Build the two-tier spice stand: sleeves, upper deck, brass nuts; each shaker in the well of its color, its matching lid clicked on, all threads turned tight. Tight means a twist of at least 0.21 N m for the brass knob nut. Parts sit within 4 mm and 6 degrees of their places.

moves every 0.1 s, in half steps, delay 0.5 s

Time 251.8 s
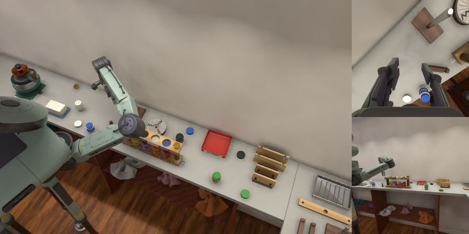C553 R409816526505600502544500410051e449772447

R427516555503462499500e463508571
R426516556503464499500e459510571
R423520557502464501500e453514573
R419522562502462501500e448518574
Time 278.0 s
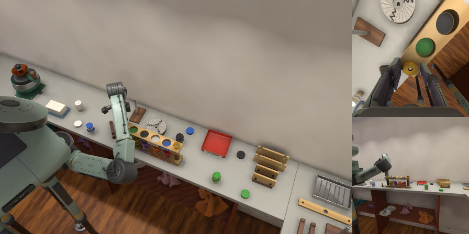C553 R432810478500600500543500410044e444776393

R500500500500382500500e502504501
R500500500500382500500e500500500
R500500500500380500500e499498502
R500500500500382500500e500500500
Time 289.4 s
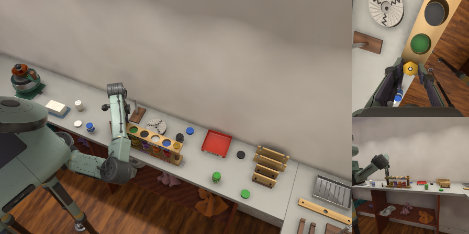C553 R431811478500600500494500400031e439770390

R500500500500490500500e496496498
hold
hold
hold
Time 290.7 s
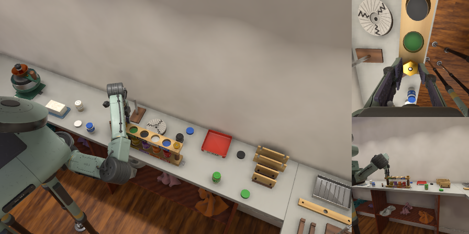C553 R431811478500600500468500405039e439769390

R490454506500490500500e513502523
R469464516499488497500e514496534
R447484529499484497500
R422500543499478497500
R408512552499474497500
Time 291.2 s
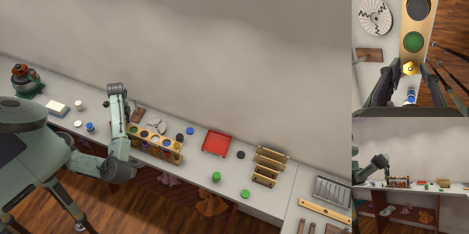C553 R431810478500600500469500405044e439770390

R402520555499470497500e519480589
R404522556501468498518e526498606
R404526559501466498500e527508622
R408528561501468498500e520516632
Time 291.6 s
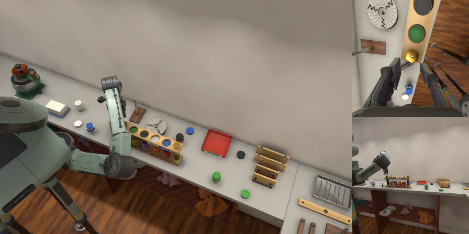C553 R425803481501600500478500402044e442769397

R409530563501466498500e504508632
R412530565501466498500e496518638
R415530569501466498500e486520637
R416534571503468499500
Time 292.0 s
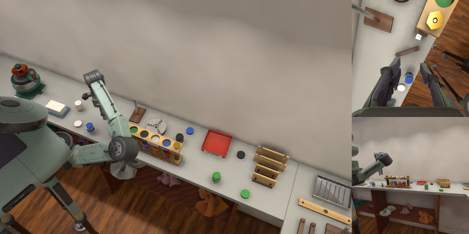C553 R405806492503600500499500400044e446765415

R418536572503470499500e462514618
R420536571503470499500e457532622
R419540575503472499500e452534615
R427542568503478499500
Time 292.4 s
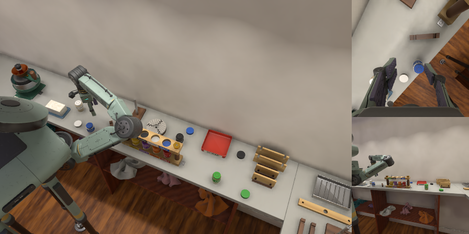C553 R386812505506600501523499403062e447767444

R441540553503484499500
R462532539504490500500
R485518521
hold
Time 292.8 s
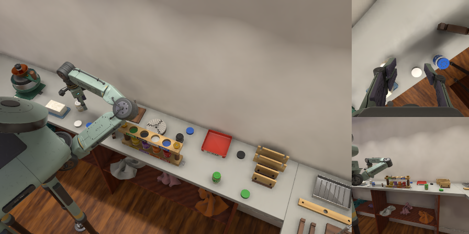C553 R369820520507600502545499411062e440771471

hold
R504514500
R505530503
R504536502
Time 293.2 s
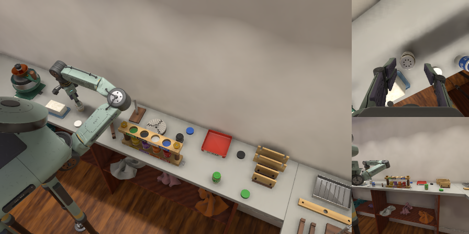C553 R356828532508600504556499417062e430775486

R502530501500500500482
R500520500
R500510500
R500504500
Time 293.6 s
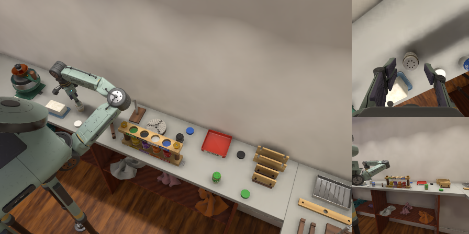C553 R356830533507600505556500417062e431777487

hold
hold
R500500500500500500492
hold
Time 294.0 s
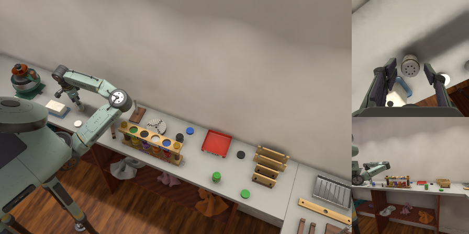C553 R356836533507600505556500417059e431779488

hold
hold
R500500500500500500494
hold
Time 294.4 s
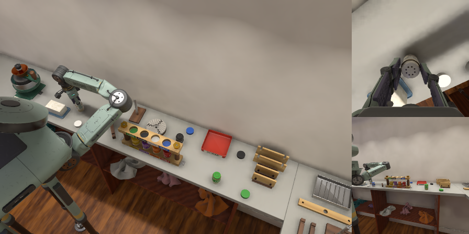C553 R356836533507600505556500417044e432779488

hold
hold
R517474493
R538450483e522478462
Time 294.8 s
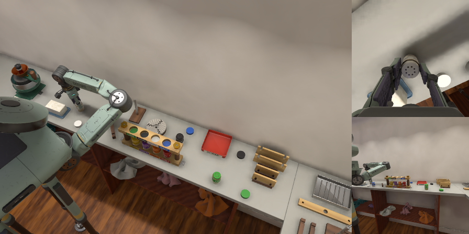C553 R356836533507600505556500417041e432779488

R561438473e537478441
R579440464e547488425
R590446461e549496417
R594452458e547502414
R596456457498500499500e543506412
R599458457
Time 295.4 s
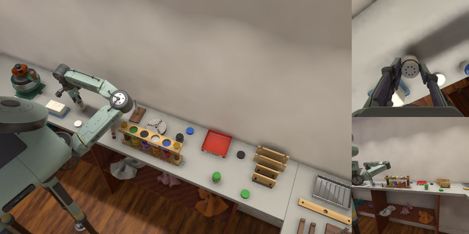C553 R360831531507600505556500417041e434777484

R600460455e531498401
R598462454e519484393
R596464453e514488395
R599464452e506486393
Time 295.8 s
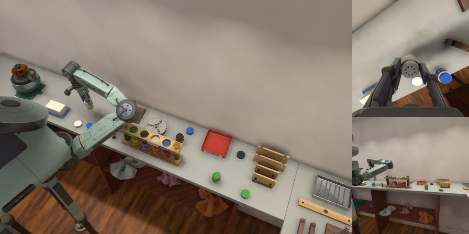C553 R378820523507600506556501417041e444776467

R598468449e500488396
R596470444e489482395
R596472441498498499500e489494404
R593474442e483494410
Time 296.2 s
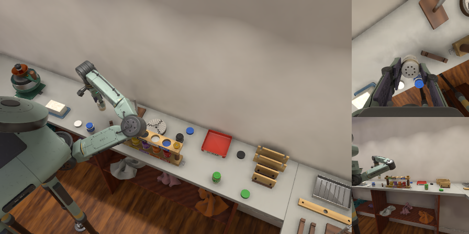C553 R398811514507600505556501417041e451776446

R593478438e480496413
R591480432e472490411
R586484430e469494416
R585490427e471502426
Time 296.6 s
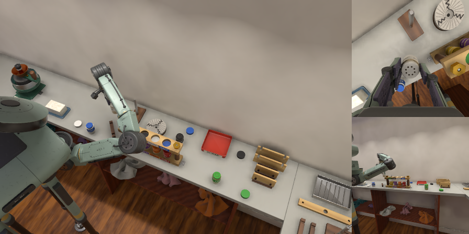C553 R419804503507600505556501417041e451774423

R582494423e465498428
R581496422e468502436
R579498421e465498441
R578502423e464496448
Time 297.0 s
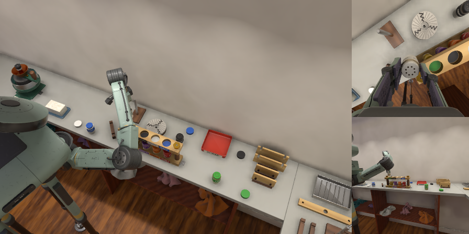C553 R439799490506600505557501418041e447773404

R567508436e474502459
R549512453e489514474
R527510474e496512487
hold
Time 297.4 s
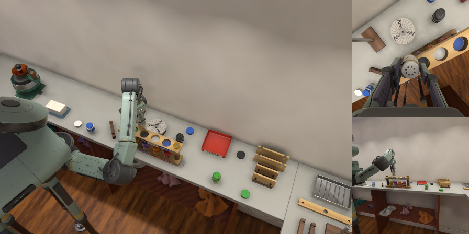C553 R456798474507600505557500418041e440773389

hold
hold
hold
hold
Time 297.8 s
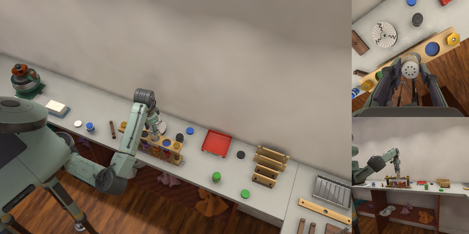C553 R470799460507600505557500418041e435774380

R501506503
R501514503503500499500
R502522501
R500526500
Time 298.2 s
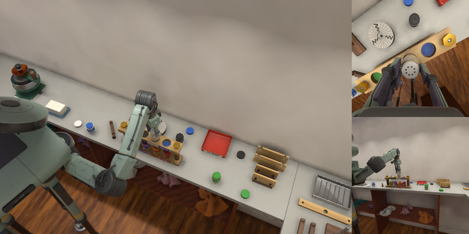C553 R471800459507600505557500418041e435775379

R500522500
R500516500
R500508500
hold
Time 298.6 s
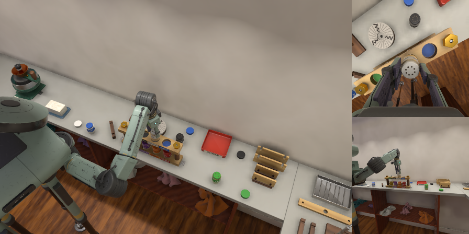C553 R472802459507600506557500418041e435776379

hold
R500500500
hold
hold
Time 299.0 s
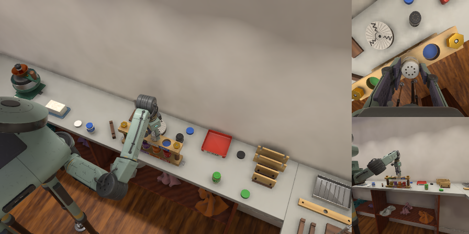C553 R472806459507600506557501418041e436779378

hold
R500500500500500500515
hold
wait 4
R500490500
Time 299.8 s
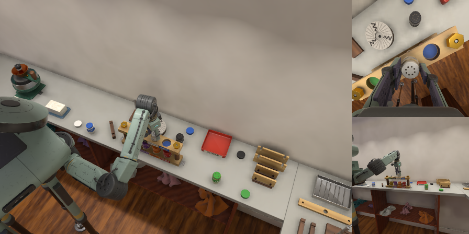C553 R472806459507600506557501418042e436779378

R500466500
R495448502
R484452505
R467466512e492472507
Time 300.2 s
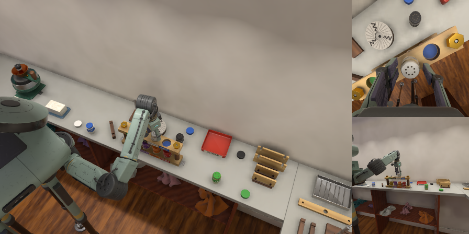C553 R472806459507600506557500418056e436779378

R439486522e488476501
R415502530497498501500e491484500
R405512532e495488504
R401516535498496504500e499488506
